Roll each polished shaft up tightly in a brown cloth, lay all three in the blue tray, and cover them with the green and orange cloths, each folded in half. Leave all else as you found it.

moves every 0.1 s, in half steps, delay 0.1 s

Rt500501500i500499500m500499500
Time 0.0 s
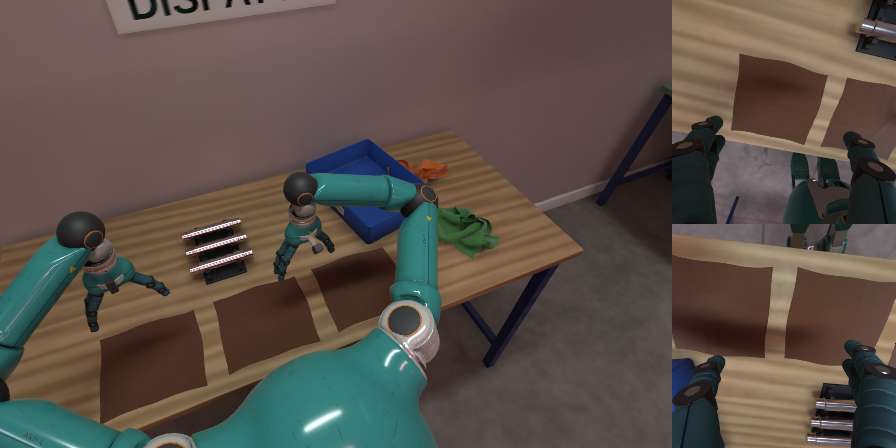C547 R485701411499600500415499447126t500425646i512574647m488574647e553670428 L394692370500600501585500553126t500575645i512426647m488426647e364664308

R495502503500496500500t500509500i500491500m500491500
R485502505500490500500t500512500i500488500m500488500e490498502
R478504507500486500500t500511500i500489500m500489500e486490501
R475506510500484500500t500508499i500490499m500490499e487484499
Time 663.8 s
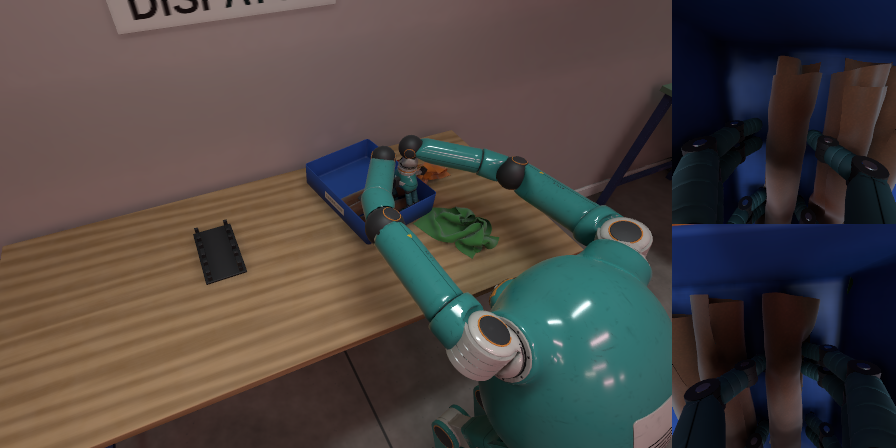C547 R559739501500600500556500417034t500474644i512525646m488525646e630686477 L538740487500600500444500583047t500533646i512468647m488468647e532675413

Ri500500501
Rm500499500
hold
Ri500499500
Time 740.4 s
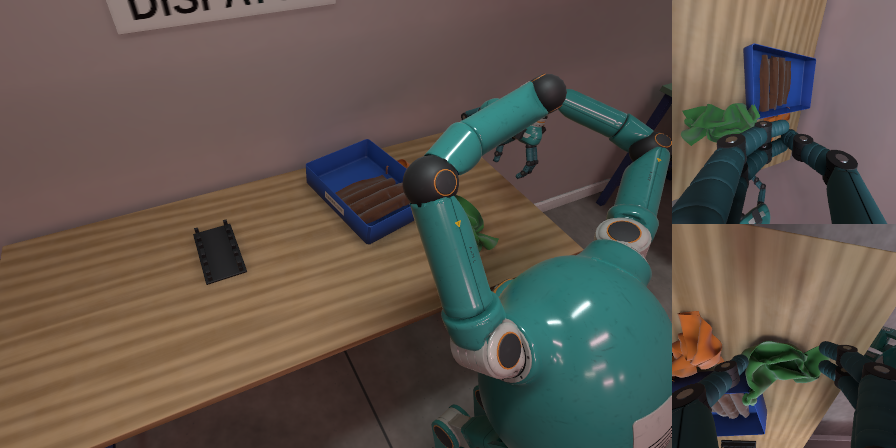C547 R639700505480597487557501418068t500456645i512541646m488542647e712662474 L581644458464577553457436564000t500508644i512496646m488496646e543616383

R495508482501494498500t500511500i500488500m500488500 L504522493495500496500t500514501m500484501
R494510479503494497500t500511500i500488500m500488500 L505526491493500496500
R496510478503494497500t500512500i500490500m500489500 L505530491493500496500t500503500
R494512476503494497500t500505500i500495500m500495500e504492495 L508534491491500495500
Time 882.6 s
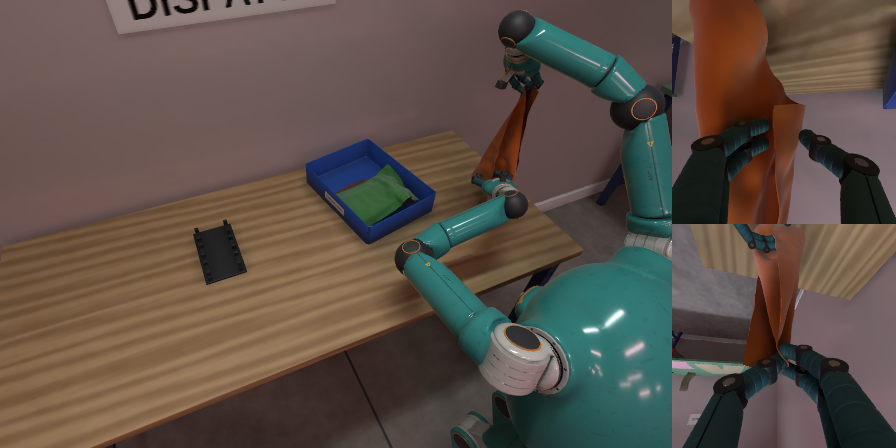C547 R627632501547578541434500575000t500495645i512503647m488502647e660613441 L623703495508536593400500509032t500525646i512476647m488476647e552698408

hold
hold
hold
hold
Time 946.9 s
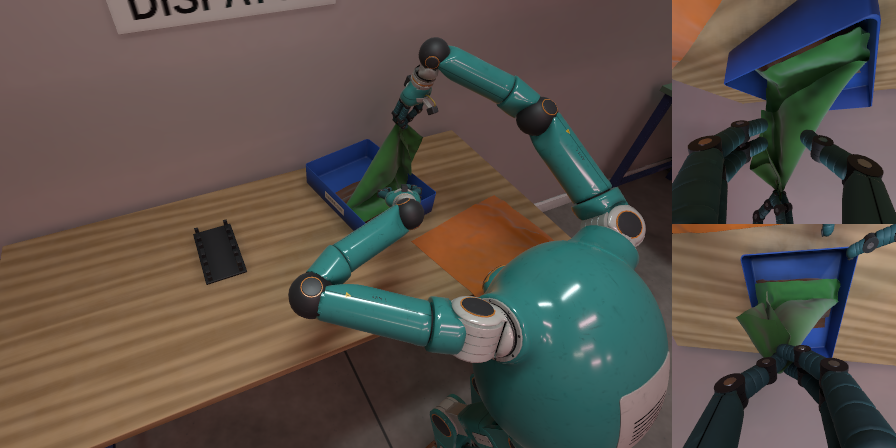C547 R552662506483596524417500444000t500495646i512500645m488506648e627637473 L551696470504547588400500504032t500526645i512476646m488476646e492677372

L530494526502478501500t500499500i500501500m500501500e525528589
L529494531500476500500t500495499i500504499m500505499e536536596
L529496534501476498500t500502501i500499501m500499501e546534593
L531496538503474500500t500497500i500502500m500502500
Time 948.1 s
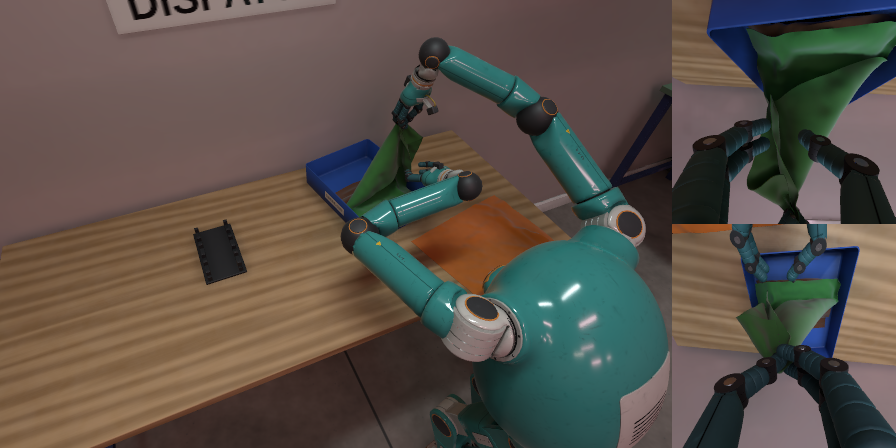C547 R552662506483596524417500444000t500495646i512500645m488506648e627637473 L565696493462544582409499458030t500524645i512478647m488477647e521685416

L503510521500494500500e518516513
hold
hold
hold
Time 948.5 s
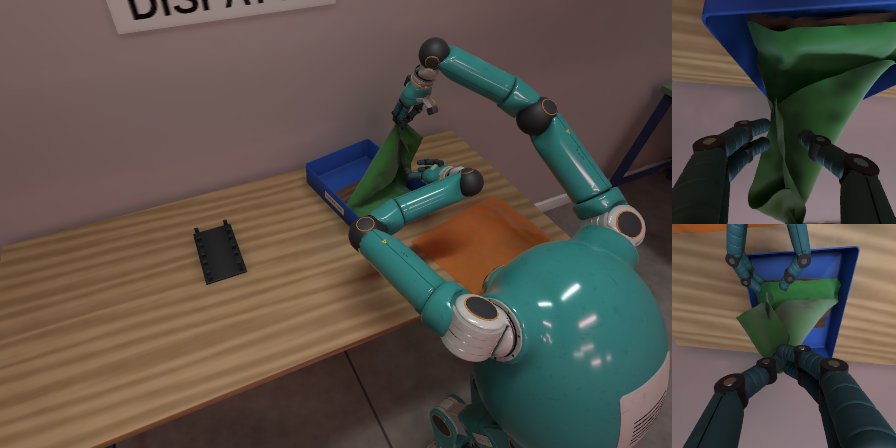C547 R552662506483596524417500444000t500495646i512500645m488506648e627637473 L566698497459544580411500455030t500524645i512478647m488477647e523687418

L499500502
hold
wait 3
L499502502
L496504502
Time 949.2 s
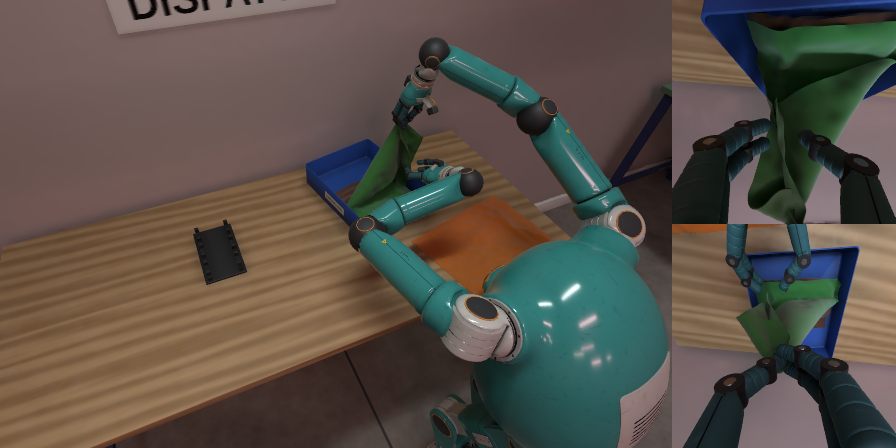C547 R552662506483596524417500444000t500495646i512500645m488506648e627637473 L565698497459544580411500455030t500524645i512478647m488477647e523687418

L492506506
L491508508
L488510511
L489512512
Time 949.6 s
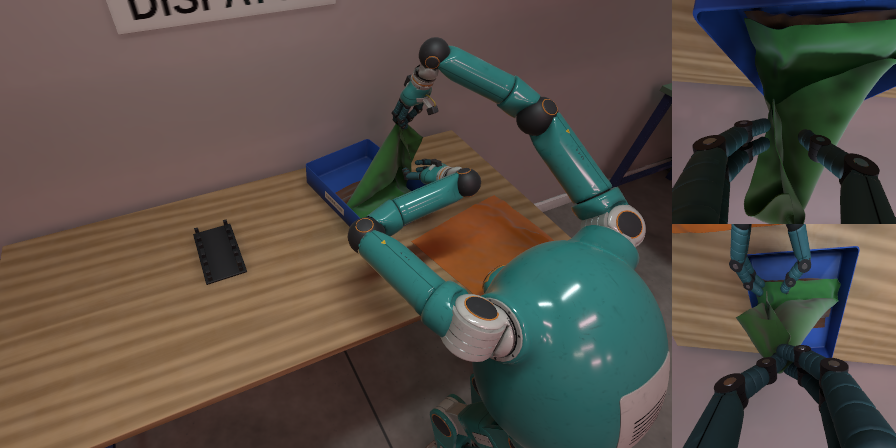C547 R552662506483596524417500444000t500495646i512500645m488506648e627637473 L564699499459544580411500455030t500524645i512478647m488477647e522688417

L491512516
L491510516
L492508515
L494506513
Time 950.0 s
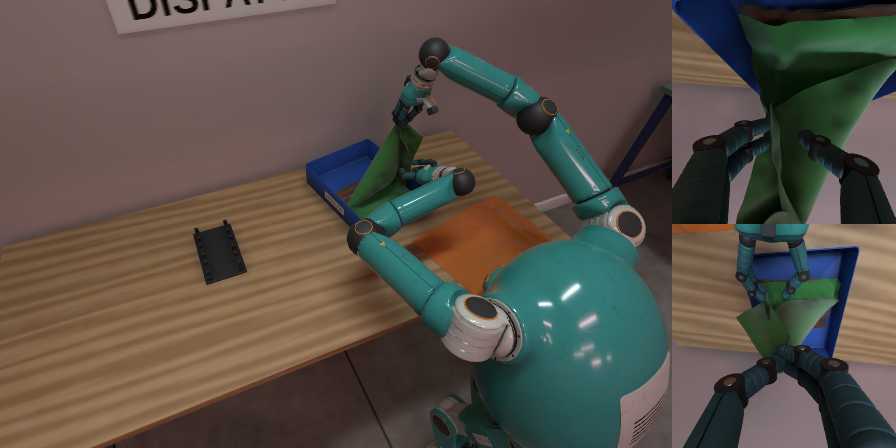C547 R552662506483596524417500444000t500495646i512500645m488506648e627637473 L562702502459544580411500455030t500524645i512478647m488477647e522689417

L495504512
L499502507
L499502504
hold
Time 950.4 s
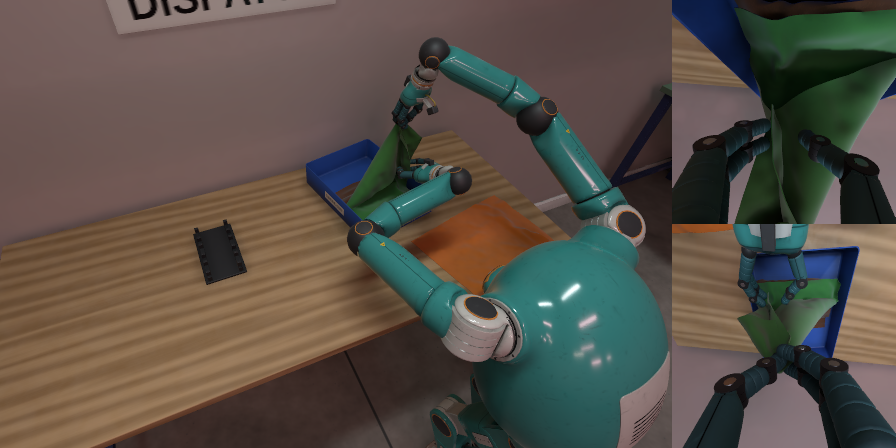C547 R552662506483596524417500444000t500495646i512500645m488506648e627637473 L561702504459544580411500455030t500524645i512478647m488477647e522690417

hold
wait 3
Lt500495500i500505500m500505500
hold
Lt500495500i500505500m500506500
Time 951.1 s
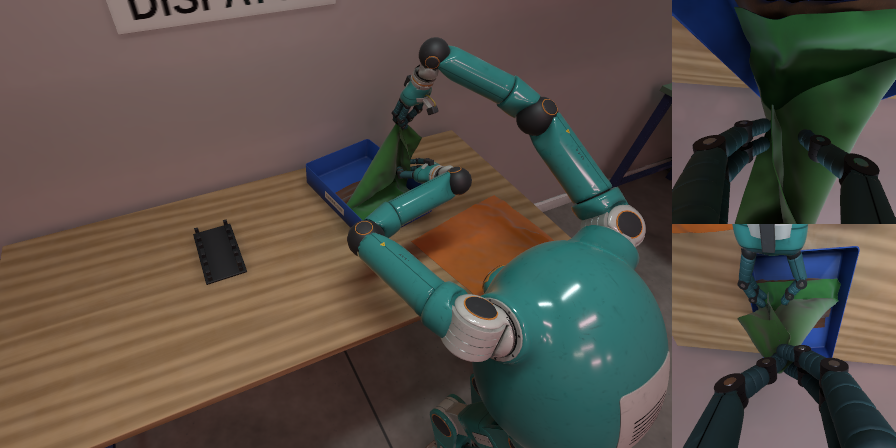C547 R552662506483596524417500444000t500495646i512500645m488506648e627637473 L561703504459544580411500455026t500522645i512479647m488479647e522690417

Lt500495500i500505500m500506500
Lt500495500i500505500m500505500
Lt500495500i500505500m500506500
Lt500495500i500505500m500506500
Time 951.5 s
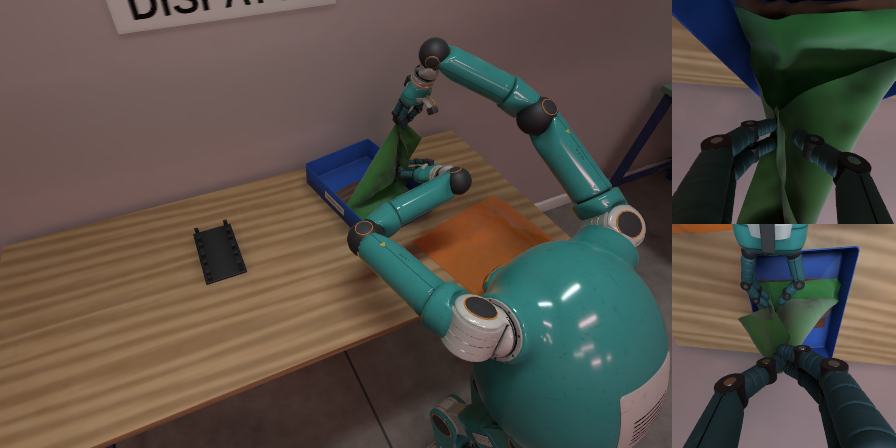C547 R552662506483596524417500444000t500495646i512500645m488506648e627637473 L561703504459544580411500455013t500516645i512485647m488485647e522690417

Lt500495500i500505500m500506500
Lt500495500i500505500m500506500
Lt500495500i500506500m500506500
Lt500495500i500506500m500506500
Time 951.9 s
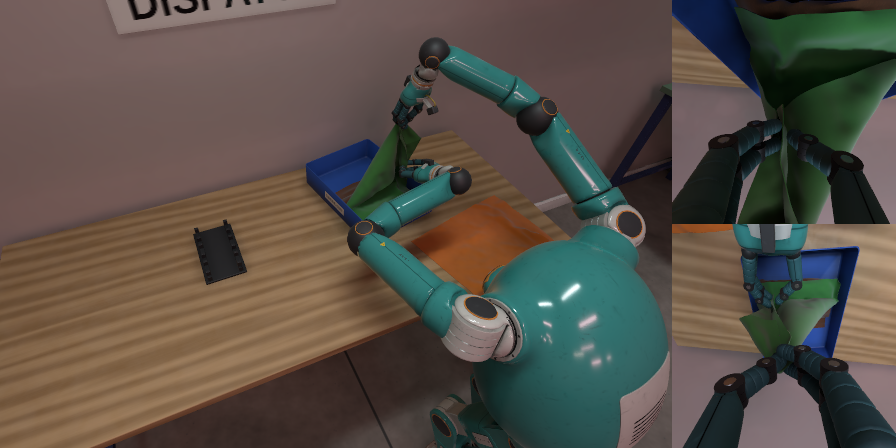C547 R552662506483596524417500444000t500495646i512500645m488506648e627637473 L561702504459544580411500455002t500510645i512491647m488492647e522690417

Lt500495500i500506500m500506500
Lt500494499i500507499m500507499
Lt500496498i500504498m500505498
Lt500490496i500508496m500508496
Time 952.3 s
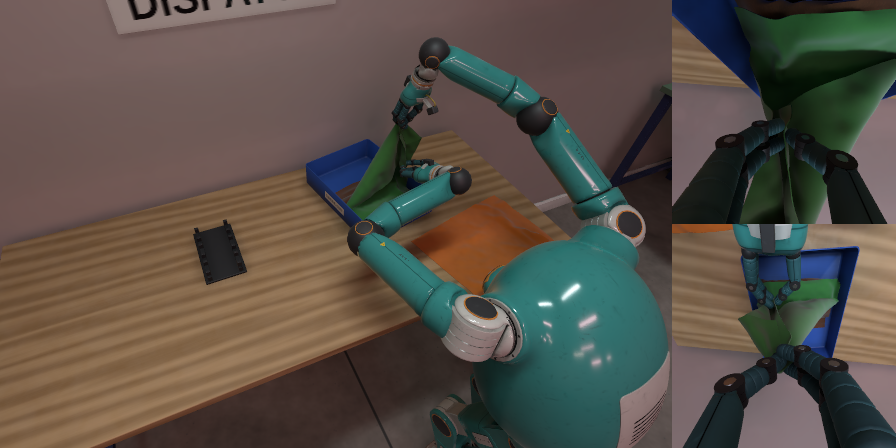C547 R552662506483596524417500444000t500495646i512500645m488505648e627637473 L561702504459544580411500455000t500510647i512493648m488495648e522690417

Lt500486494i500512495m500511495
Lt500485493i500513494m500512494
hold
L502500501
L503500503i500509496
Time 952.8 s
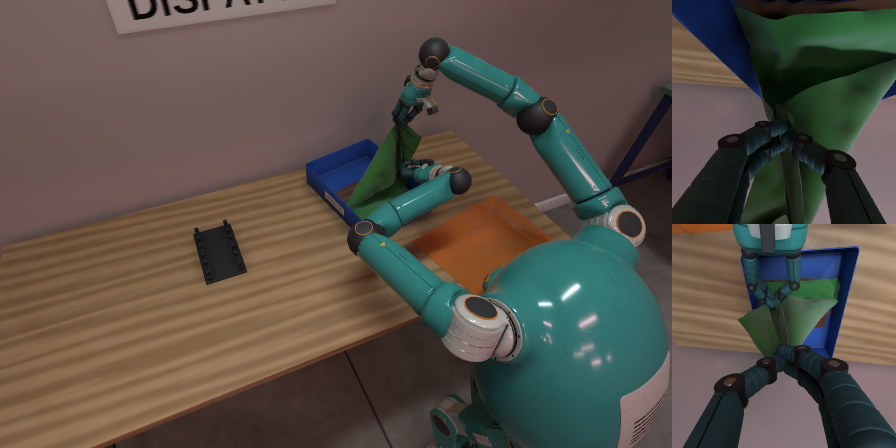C547 R552662506483596524417500444000t500495646i512500645m488506648e627637473 L561702504459544580411500455000t500506646i512497646m488497647e522690417

L505500504
hold
hold
hold
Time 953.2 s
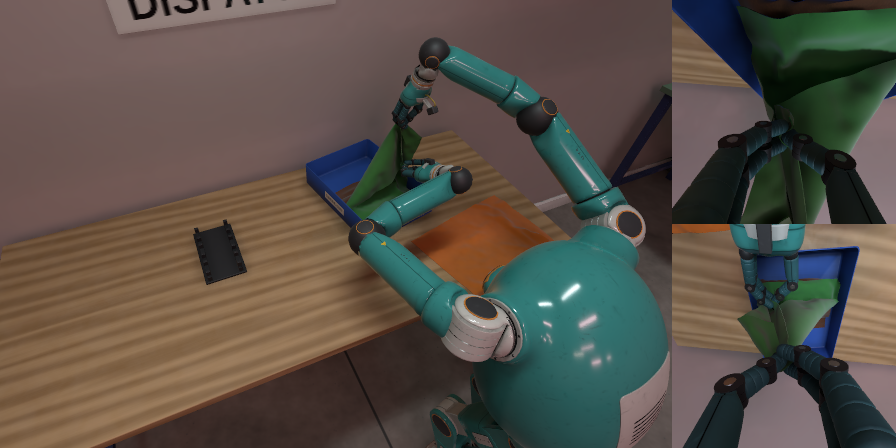C547 R552662506483596524417500444000t500495646i512500645m488506648e627637473 L561702505459544580411500455000t500506646i512497646m488497647e523690418

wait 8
L495498496499502502500
R500498500500498500500 L491496492497504503500
R501498498503496500500 L487494491495506503500
R503498500503496500500 L487494491493506505500
L485490490492508506500
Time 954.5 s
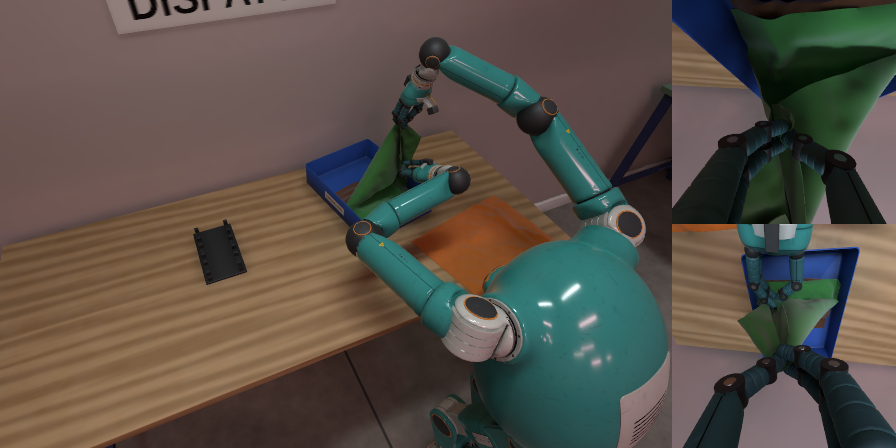C547 R552662506483595525418501442000t500495646i512500645m488506648e628637473 L559702503461545580410497458000t500506646i512497646m488497647e520689415

R502498501501496498500 L484490488492508506500
R502498501503494500500 L479488487491508508500
R502498501503494500500 L478488486491510508500e476476479
R503496503503496500500 L478486486489512509500
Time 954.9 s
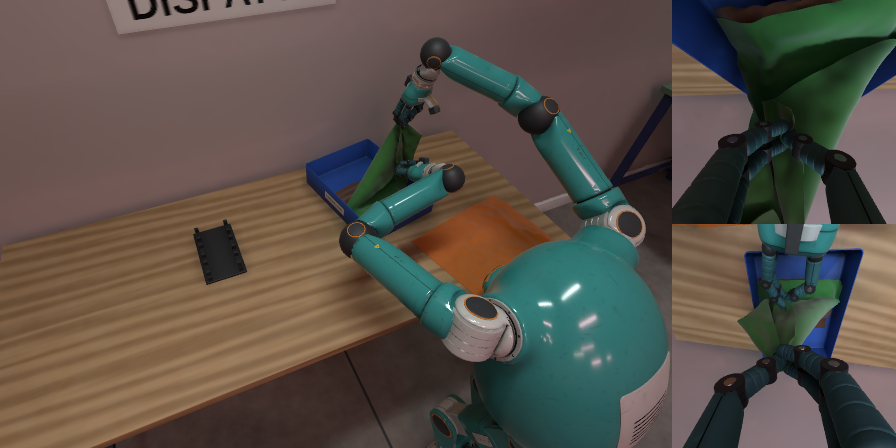C547 R552662506482595526420502440000t500495646i512500645m488506648e629637474 L555699501463548580408489464000t500506646i512497646m488497647e515685412

R503496503503496500500 L476486484488512508500
R503496503503494500500 L476484484488512508500
R502496501501494498500 L476482484488512511500
R502496501501494498500 L476480484487512512500
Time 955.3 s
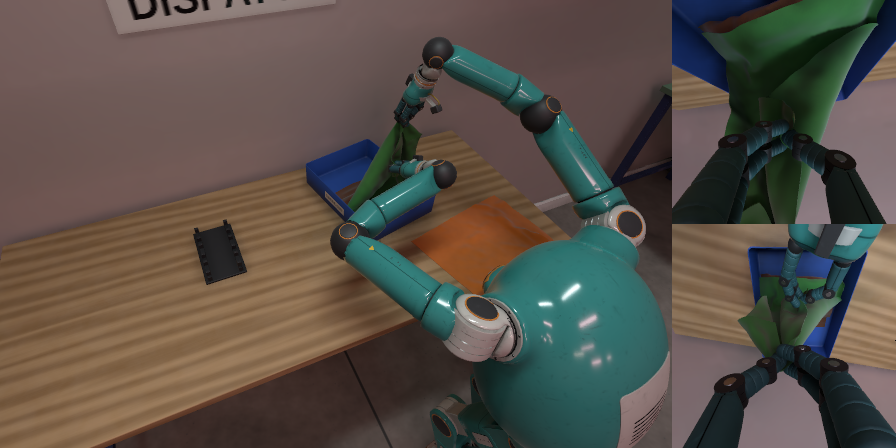C547 R553661507482594527422503437000t500495646i512500645m488506648e630637474 L550696497467552578406480473000t500506646i512497646m488497647e510680406

R503496500503492500500 L474480485485514511500
R503494500506492500500 L475480486486514509500
R503494503504492498500 L475478486485514511500
R503494503504490498500 L477474487485514511500
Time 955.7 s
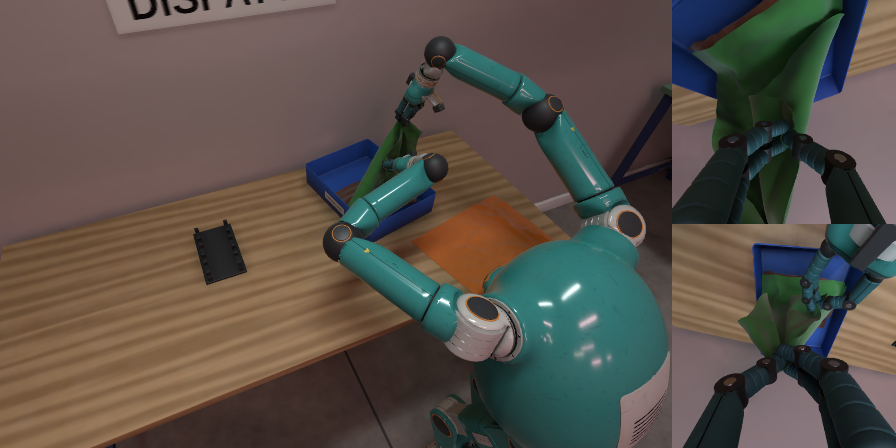C547 R554660507481594529426505433000t500495646i512500645m488506648e631636475 L545692494470558576406470486000t500506646i512497646m488497647e507675401

R503494503504490498500e507492498 L477474487485514511500
R502494501507488498500 L477474487484516512500
R502494501507488498500 L475472489484516512500
R502494501504488498500 L477470490484516512500
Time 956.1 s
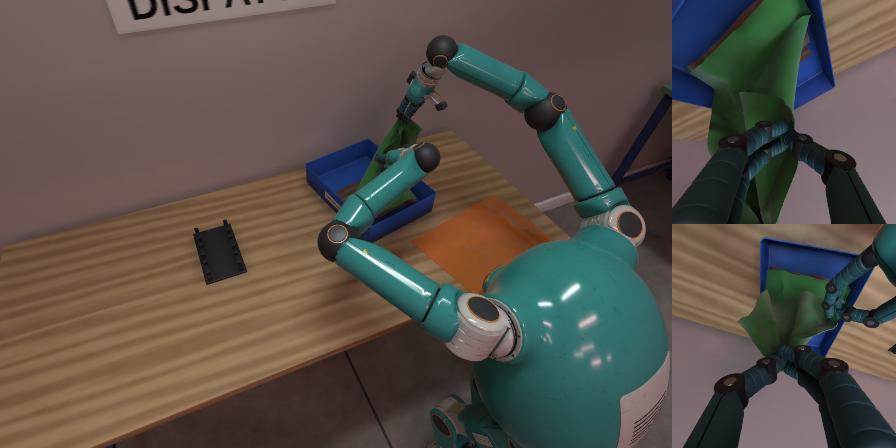C547 R554659507480593530431509428000t500495646i512500645m488506648e632635475 L541687491472563573408461498000t500506645i512497646m488497647e505671398

R502494501504488498500 L477470490484516512500e496466483
R502492501507488498500 L475470492484516512500
R503492503507488498500 L477468493484516512500
R503492503505488497500 L481468494484516512500
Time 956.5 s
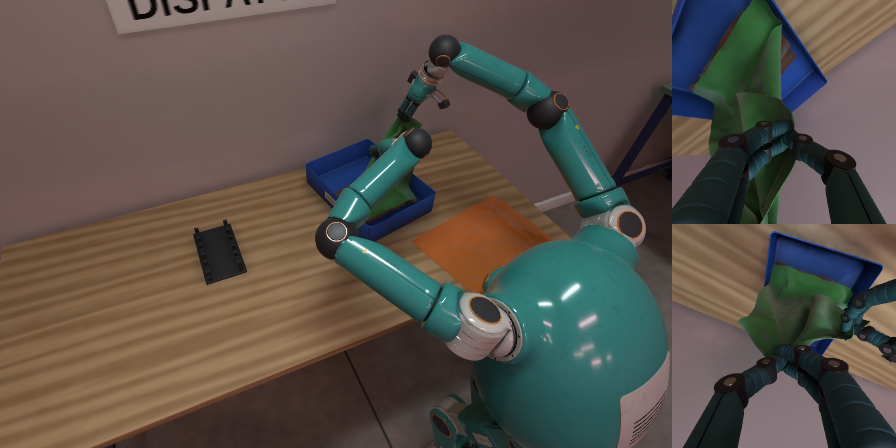C547 R554657508478592533439513422000t500495646i512500645m488506648e634634475 L535680489475570567413453516000t500506645i512497646m488497647e504663395

R502492501504490498500 L481468494485514511500
R500492500506490500500 L483466495487514512500
R502492501507488498500 L484466497485514514500
R503490503508486497500 L486466498484516512500
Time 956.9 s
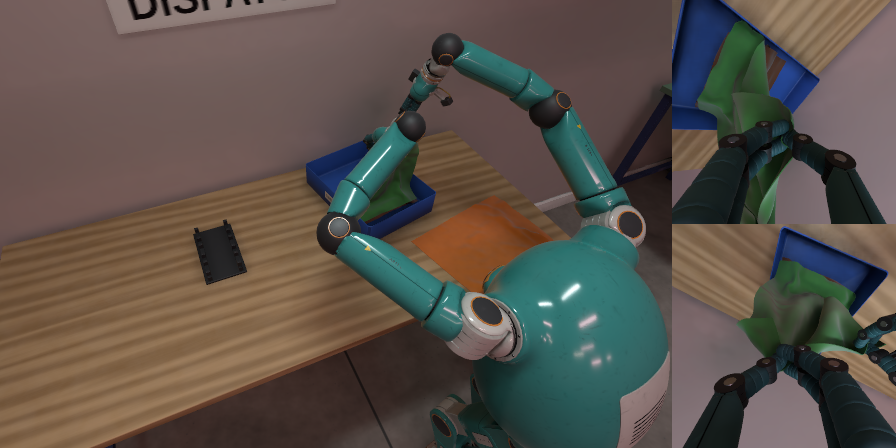C547 R555655508476591535446517418000t500495646i512500645m488506648e635634476 L531673488475574562421448531000t500506645i512498646m488497647e506658395

R503490503508486497500t500513494 L487468497485514511500
R502490501508486497500 L489466498488514511500
R502490501508488497500 L490466499488514511500
R502490501508488497500 L490466499486514509500
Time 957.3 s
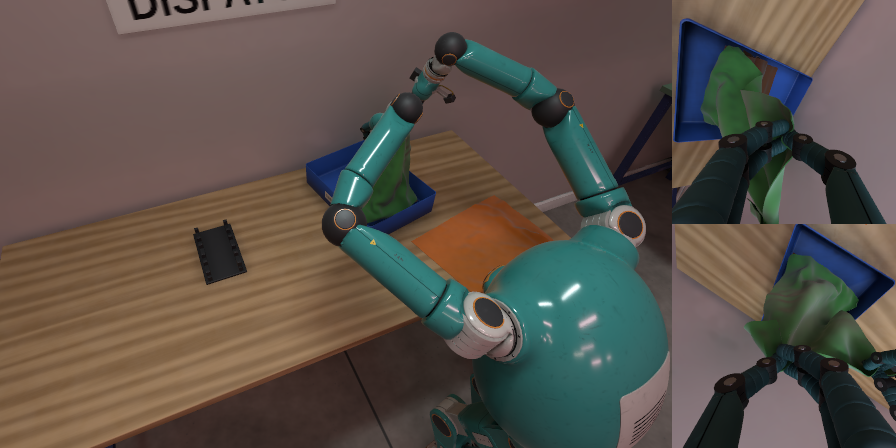C547 R555653509475589538455524414000t500495646i512500645m488506648e637633476 L528666487475579556430445545000t500506645i512498646m488497647e509653396

R502490501505488497500 L489466501485512511500
R500490500505488497500 L490468502488512511500
R502490501507488498500 L492470501489512509500
R502490501507488498500 L492470501489510509500
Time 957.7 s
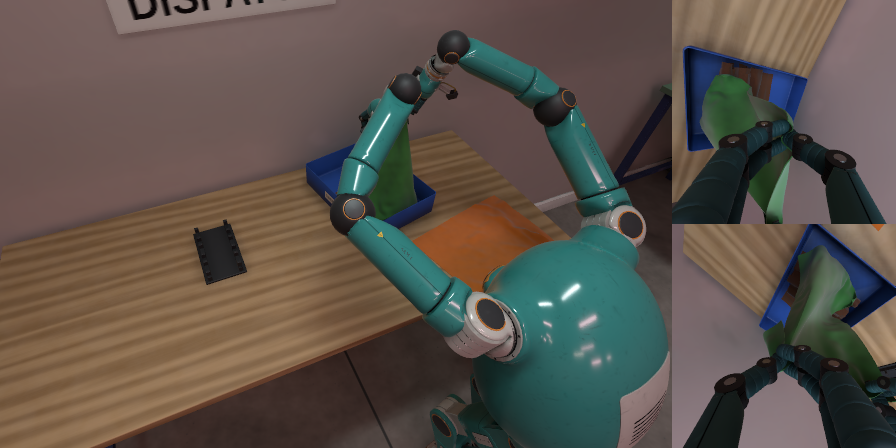C547 R555651509473588540464529412000t500495646i512500645m488506649e638632476 L526659487474582551439445557000t500506645i512498646m488497647e513648399

R502490501505490497500 L493470502489510509500
R502490501505492497500 L494474500491508508500
R502492501505492497500 L494474500493508508500
R502494501504492498500 L494478500493508508500
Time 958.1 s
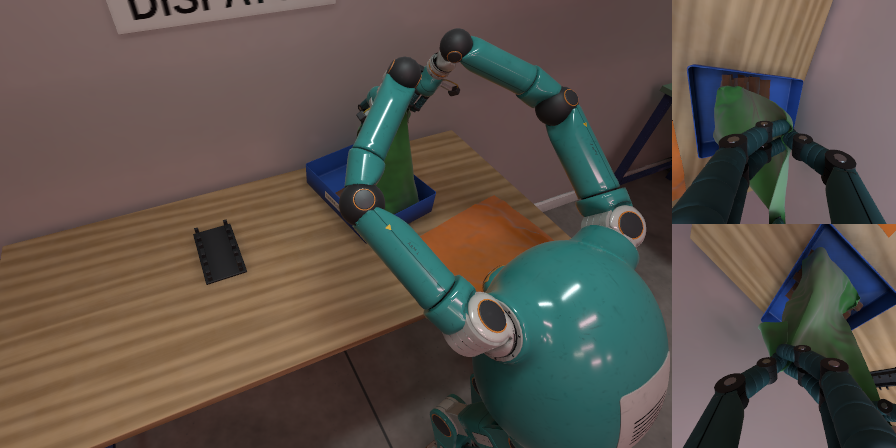C547 R555649509472586542471534411000t500495646i512500645m488506649e638632475 L524653487472584546446447565000t500506645i512498646m488497647e518643401

R502494501504492498500 L496480502493506505500
R500494503504494498500 L496482502495504503500
L497486500496504505500
R502498501501498498500 L497492500
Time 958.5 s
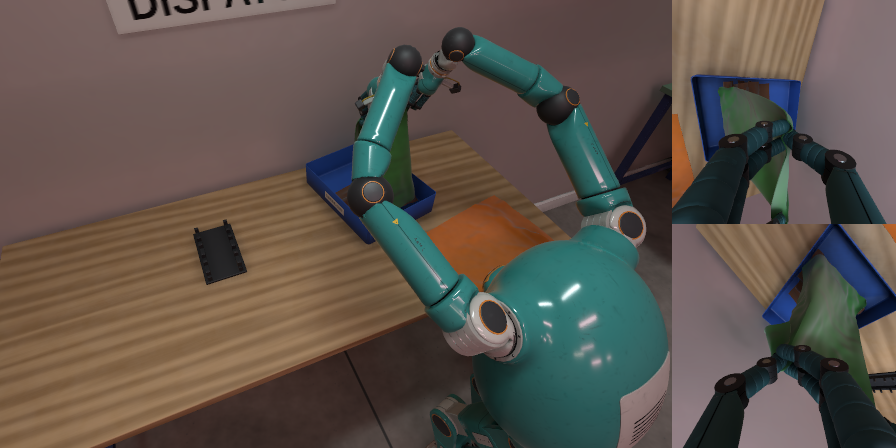C547 R555648509471585543476537410000t500495646i512500645m488506649e638631475 L523649488472585544451448570000t500506645i512498646m488497647e521640403

hold
hold
hold
hold
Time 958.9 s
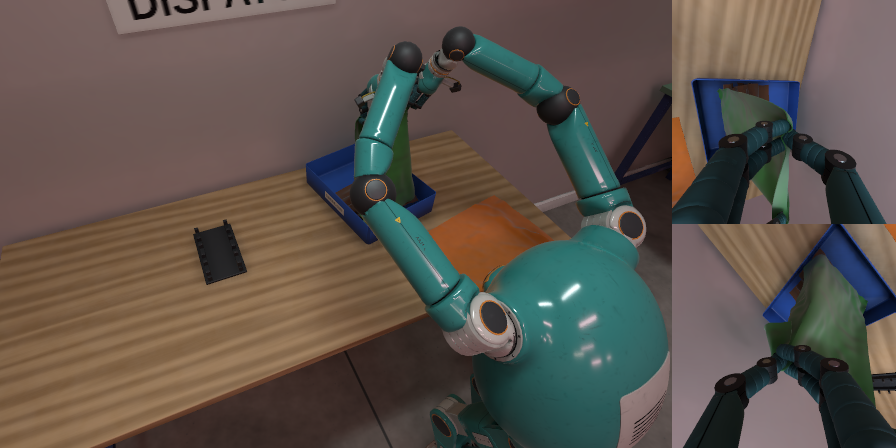C547 R555647509471585543477537410000t500495646i512500645m488506649e639631475 L523648488471585543453448571000t500506645i512498646m488497647e522640403

L498500499
hold
hold
hold
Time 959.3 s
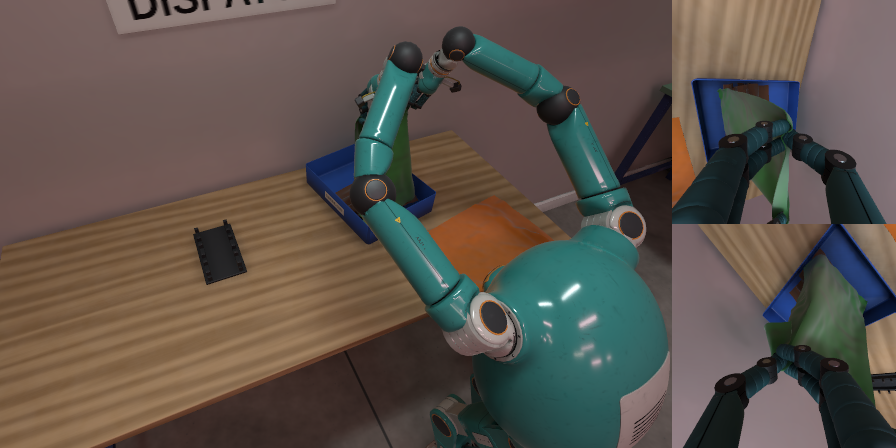C547 R555647509471585543477537410000t500495646i512500645m488506649e639631475 L523648488471585544453448571000t500506645i512498646m488497647e522640403

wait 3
R502498501502502501500 L498496499
R502494501 L498492499502500501500
R503488500503500503500 L498488499503500503500
R503486500504500501500 L498486499
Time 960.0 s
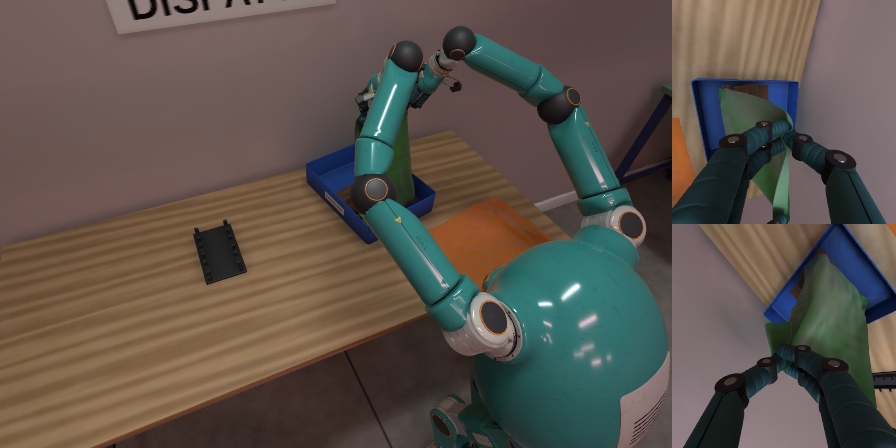C547 R555646509469584544476538411000t500495646i512500645m488506649e639631475 L523646488470585544453447571000t500506645i512498646m488497647e522639403

R503484500504500501500e505488491 L500484497506498502500
R503484500504500501500 L500482497506498502500
R503480500505502504500 L500480497506500502500
R503478500505502504500 L501478498505500504500
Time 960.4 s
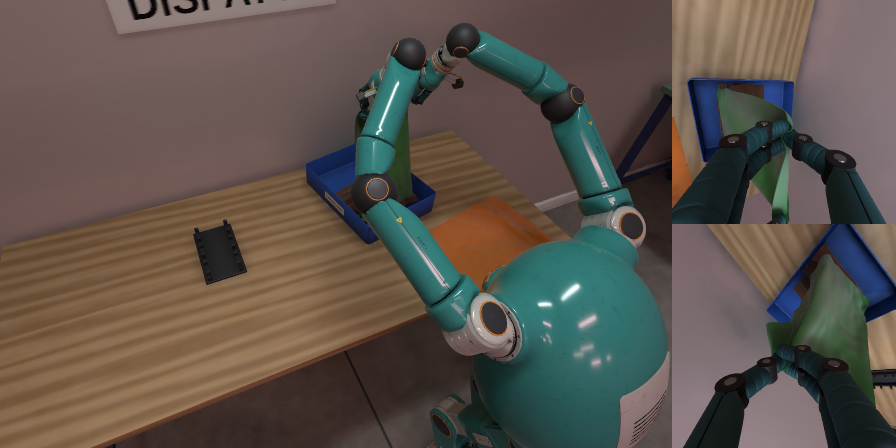C547 R556642509468582547476540412000t500495646i512500645m488506649e640629474 L524643487469583547454444569000t500506645i512498646m488497647e522638402

R503476500506500502500 L500476497506500505500
R504476498507500504500 L500476497507498504500
R503476497507500504500 L500474497507498504500
R503474500507500504500 L501474496507500504500
